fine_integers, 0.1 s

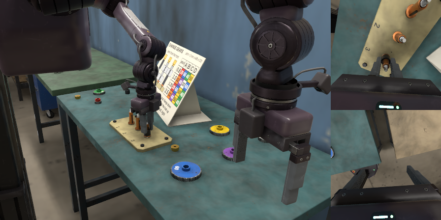R 330 -438 1090, 0 0 -100, 0 -100 0, 110. L 339 149 908, 0 0 -100, 86 52 0, 24. Base. Camera 32 -748 1362, 36 85 -38, 92 -39 0
33030,-43814,108987,-31392,10,35,11000,33871,14899,90759,15442,27348,71,2380,0,0,0

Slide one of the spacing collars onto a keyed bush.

33051,-43827,108984,-31403,9,19,11000,33861,14892,90738,15433,27347,66,3780,18,-10,-5
